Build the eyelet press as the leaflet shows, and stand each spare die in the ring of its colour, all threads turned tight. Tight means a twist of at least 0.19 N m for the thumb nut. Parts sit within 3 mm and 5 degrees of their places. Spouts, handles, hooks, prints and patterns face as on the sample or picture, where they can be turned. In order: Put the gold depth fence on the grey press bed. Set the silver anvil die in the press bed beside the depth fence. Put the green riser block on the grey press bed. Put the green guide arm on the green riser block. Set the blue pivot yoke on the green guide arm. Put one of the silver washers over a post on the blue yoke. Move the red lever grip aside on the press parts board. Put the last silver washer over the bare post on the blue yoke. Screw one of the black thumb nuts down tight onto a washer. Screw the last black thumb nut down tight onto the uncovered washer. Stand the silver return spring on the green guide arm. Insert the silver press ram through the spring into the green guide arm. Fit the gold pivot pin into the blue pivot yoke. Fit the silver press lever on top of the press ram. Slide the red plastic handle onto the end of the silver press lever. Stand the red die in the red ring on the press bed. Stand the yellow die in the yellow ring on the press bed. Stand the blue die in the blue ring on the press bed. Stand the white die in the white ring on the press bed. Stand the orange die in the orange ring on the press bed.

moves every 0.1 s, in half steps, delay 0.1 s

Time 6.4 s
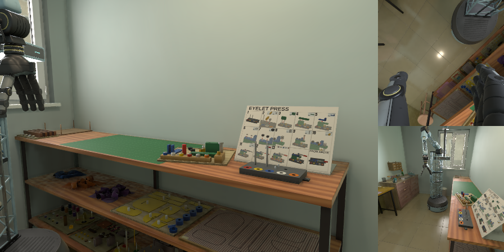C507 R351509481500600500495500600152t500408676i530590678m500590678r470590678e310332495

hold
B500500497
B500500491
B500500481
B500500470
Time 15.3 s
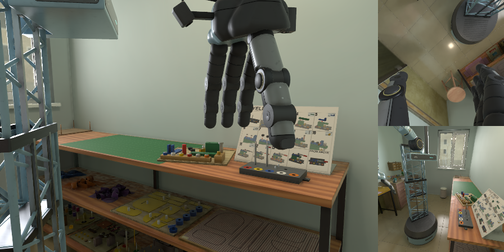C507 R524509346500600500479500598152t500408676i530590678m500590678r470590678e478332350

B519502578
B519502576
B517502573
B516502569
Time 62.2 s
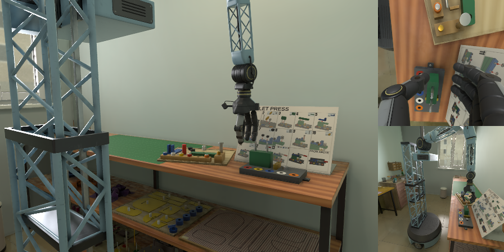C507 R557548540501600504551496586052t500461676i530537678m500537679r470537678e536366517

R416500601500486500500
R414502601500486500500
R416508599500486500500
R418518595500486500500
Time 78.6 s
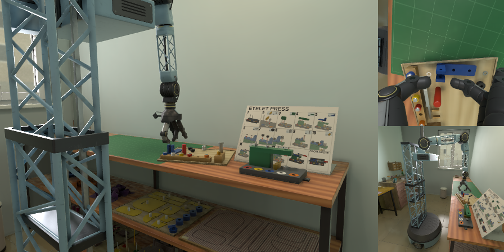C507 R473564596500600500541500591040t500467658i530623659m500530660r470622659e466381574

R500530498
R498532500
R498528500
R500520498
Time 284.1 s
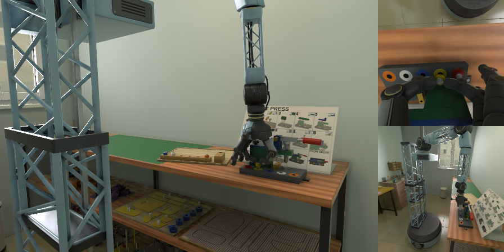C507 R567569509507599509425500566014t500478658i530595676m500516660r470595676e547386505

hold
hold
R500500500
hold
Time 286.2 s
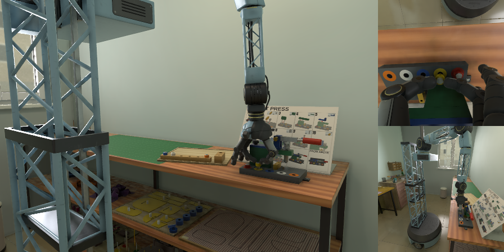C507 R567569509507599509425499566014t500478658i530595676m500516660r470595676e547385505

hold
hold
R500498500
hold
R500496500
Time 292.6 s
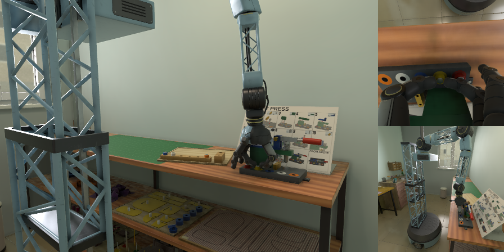C507 R567573509511599514425499567014t500479658i530595676m500516660r470595676e545390511

hold
hold
hold
hold
hold
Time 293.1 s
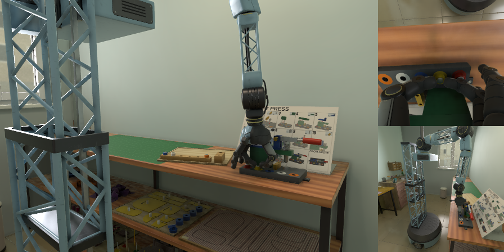C507 R567573509511599513425499567014t500479658i530595676m500516661r470595676e545390512

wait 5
Rt500505498m500493497
Rt500501499m500498499
Rt500499500m500501500
hold
Rt500498500m500502500
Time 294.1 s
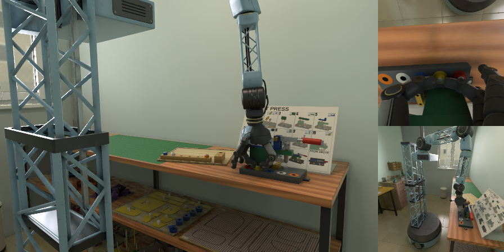C507 R567573509511599513425499567014t500478658i530595676m500516661r470595676e545390512

Rt500497500i500511494m500505500r500511494
Rt500496500i500519489m500506500r500517491
Rt500498500i500520488r500517490
Ri500518488r500516489
R500498500i500513491r500513490
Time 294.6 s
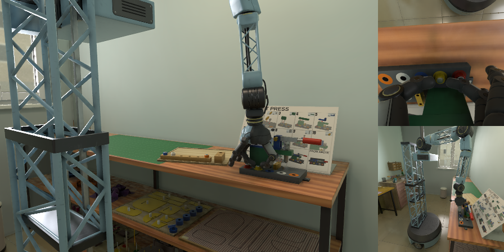C507 R567573509511599513425499567023t500475658i530611667m500522661r470610669e545390512

R500492500m500500499r500511492
R498482502i500504496
R489470507500504500500i500502498
R476462515500508500500t500499500m500502500r500501499
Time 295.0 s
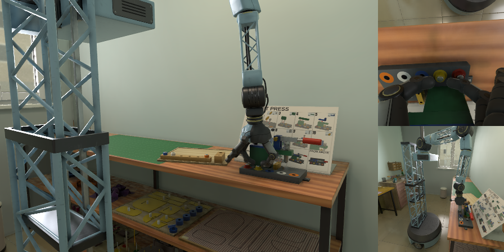C507 R567570509511599513426499567023t500475658i530623658m500522660r470624658e544386513

R454464533500516498500t500497500m500504500
R430472546500522498500
R415484558502528498500
R408492562502530496500
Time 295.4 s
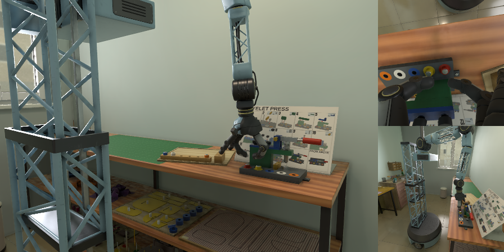C507 R556563517513598512435499576029t500473658i530625657m500525660r470623658e532381529

R402498563502530496500
R397498566500532496500
R393496570500534496500
R393496570500534496500
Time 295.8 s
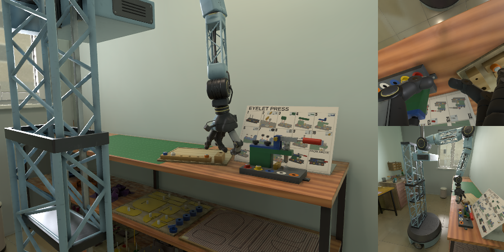C507 R535562530519598510455500589030t500472658i530625657m500526660r470623658e511382551

R393496570500534496500
R393496572500534496500
R393496570500534496500
R395496566500532496500
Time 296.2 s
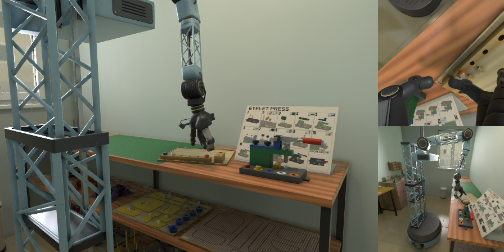C507 R516561543523597506476500597030t500472658i530625657m500526660r470623658e491381564

R402498563500530496500
R406498559500530496500
R411496558498528496500
R415496556498526496500
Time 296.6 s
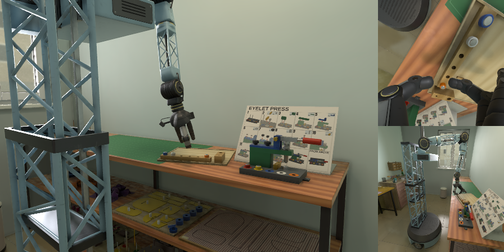C507 R493561557527596500502500600030t500472658i530625657m500526660r470623658e455380576

R419498553498526498500e370502513
R423500551498524498500e376506506
R428506548500522498500
R435514543500520496500
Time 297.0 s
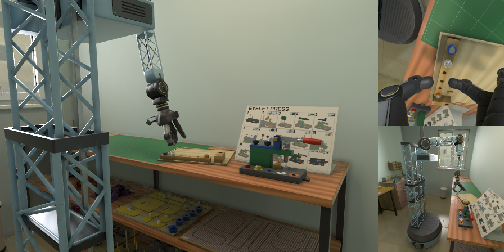C507 R478560567528596494518501598030t500472658i530625657m500526660r470623658e434381578

R450520530498514498500
R474520517500508498500
R494514503
R502506500500500500500
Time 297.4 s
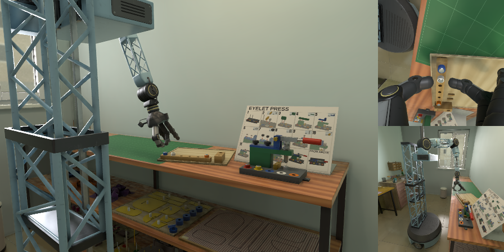C507 R467564574529595490529501596030t500472658i530625657m500526660r470623658e413388577

hold
hold
R502500498
R502504498
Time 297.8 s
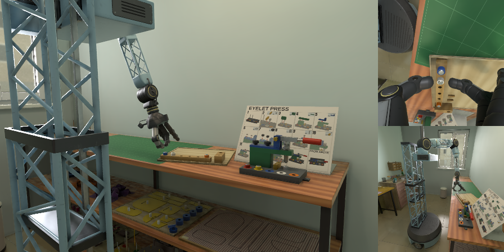C507 R467565574529595490529501596030t500472658i530625657m500526660r470623658e412389577

R502508498
R500518500
R500524500
R500526498
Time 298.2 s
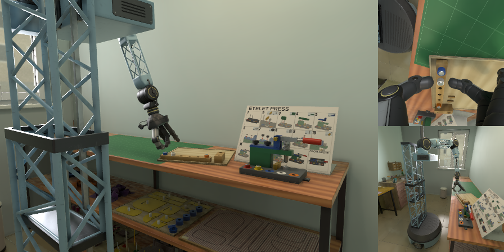C507 R468567574529595490529501596030t500472658i530625657m500526660r470623658e413390578

R502524500
R502518498
R500510500
hold
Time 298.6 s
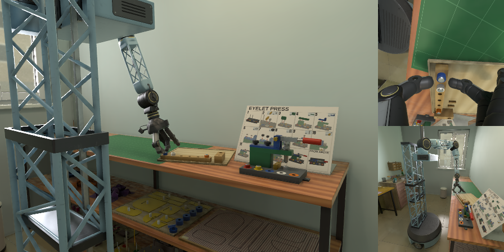C507 R468572573529595490529501596030t500472658i530625657m500526660r470623658e413396578

R500502500
Rt500504500m500498500
Rt500507500m500495500
hold
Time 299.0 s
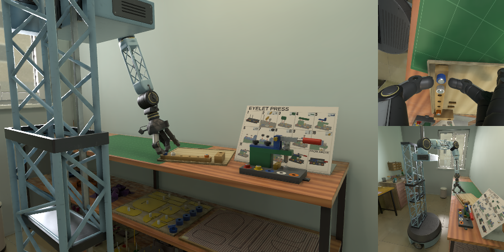C507 R468572573529595490529501596026t500475658i530625657m500524660r470623658e414396578

Rm500495500
Rm500495500
Rt500502500m500495500
Rt500503499m500495500
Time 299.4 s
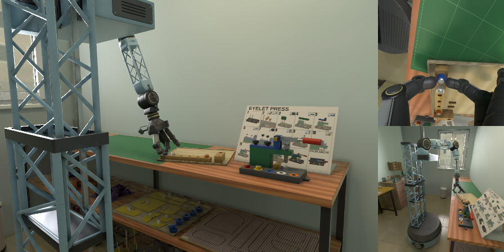C507 R468572573529595490529501596016t500479658i530625657m500518660r470623658e414396578

Rt500504499m500499500
Rt500501500
Rt500501499i500499501m500496498r500501499
R500500500t500502498i500494505m500494497r500498502
Ri500493506r500496503
Rt500503498i500492506m500493497r500495504
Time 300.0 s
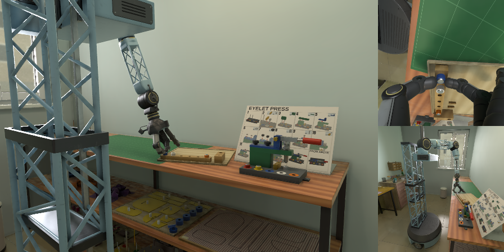C507 R468572574529595490529501596014t500480658i530620661m500517660r470621661e413396578

Ri500492506r500496504
Rt500504498i500492506m500492497r500498502
R500498498i500492505m500491496r500498501
R500490498t500505497i500492505r500496503
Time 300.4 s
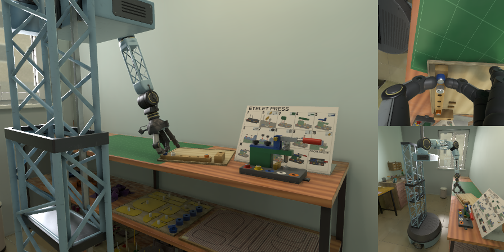C507 R468572574529595490529501596014t500480658i530612667m500517660r470615665e413396578

R500478500t500506497i500492505m500490495r500494504
R500458500i500492505m500489495r500493505
R504442498500500502500i500492505
R515434492495496505500i500493503r500495503
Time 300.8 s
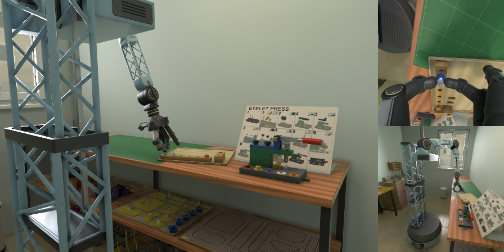C507 R468565573529595490529501596014t500479659i530601673m500517660r470608670e414388577

R528438485486490512500t500507496r500498501
R543452477478482519500i500497501
R558468469469478525500i500498501r500498501e574478503
R569478462464478528500e568508506
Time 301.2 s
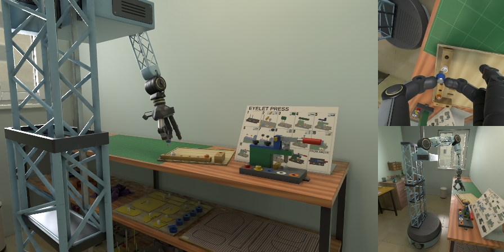C507 R476554569519596480517517597014t500479659i530596675m500517660r470605672e427378577

R573484458462478528500r500497502e564524508
R574486456466478528500e584522504
R578490455470478529500e599520500
R578494453480480532500e605518494
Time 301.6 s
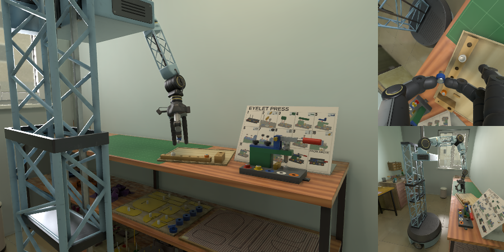C507 R488551560506592461498539592014t500479659i530595676m500517660r470603673e438381578

R576498455490482533500i500499500r500501499e620514486
R574500454496484534500e634506476
R576500451498486534500
R579500449502486532500r500498501
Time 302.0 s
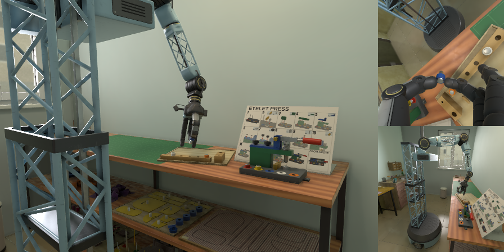C507 R506551549487588453473542587014t500479659i530594676m500517660r470603673e470383573

R579500449508486531500
R577498449513486528500
R576498451518486522500r500497501e618492435
R572498450520486518500
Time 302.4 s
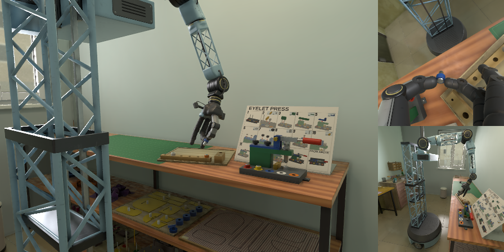C507 R522551539474587459456528586014t500479659i530594676m500517660r470600674e498382560

R570498450522488517500
R572498450527486511500r500497501
R573500448529484508500r500496502
R568498450530484504500
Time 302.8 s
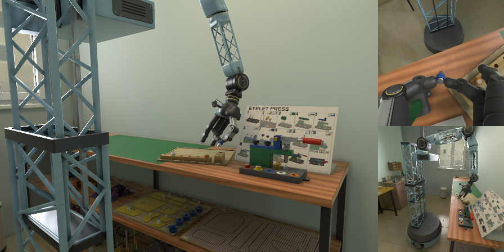C507 R535551530470591470447510584014t500479659i530594676m500517660r470597675e515379547

R566498453528486499500e580478403
R562500455529486493500
R560502455529486491500
R560504455528484487500
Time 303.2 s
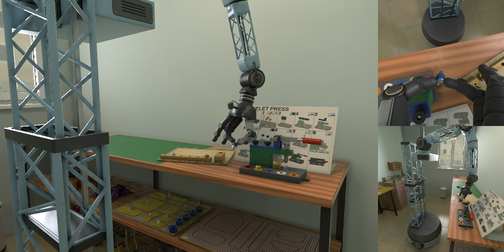C507 R548551521474595486437494578014t500479659i530594676m500517660r470595677e533375526

R560510455526484481500
R556514456525484477500
R551516458523482475500
R547520459522482470500
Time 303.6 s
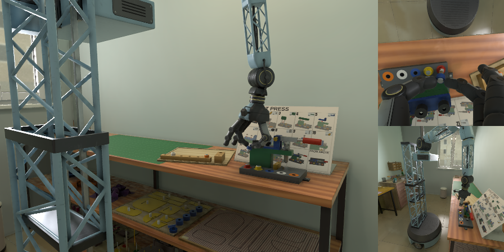C507 R562554511490599503426490566014t500479659i530594676m500517660r470595677e548372496

R547522461522482468500
R542526465522482470500
R540530466521482474500
R533536474519486478500e526556380
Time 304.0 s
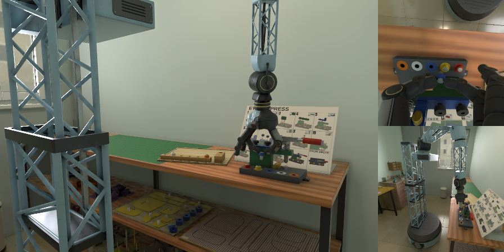C507 R572560504509598518416497554014t500479659i530594676m500517660r470595677e556378470

R526538481516490484500e518558401
R515534492511494489500
R508526497
R502514502
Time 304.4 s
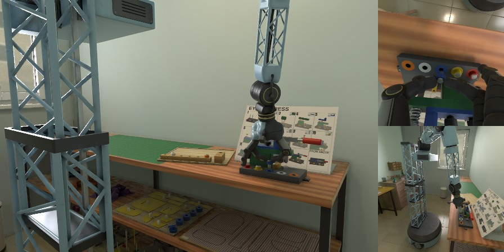C507 R577566501515595526413500550014t500479659i530594676m500517660r470595677e558388456

hold
hold
R498500500
R498500500500498500500
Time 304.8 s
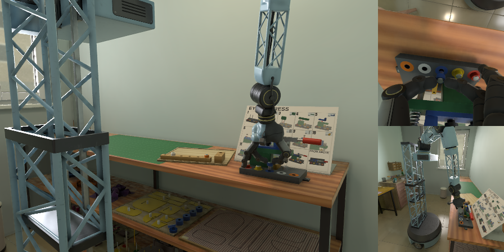C507 R577567502516595526413500550014t500479659i530594676m500517660r470595677e558388456

R498502502
R498502502
R498502504502500500500
R498502504502500498500
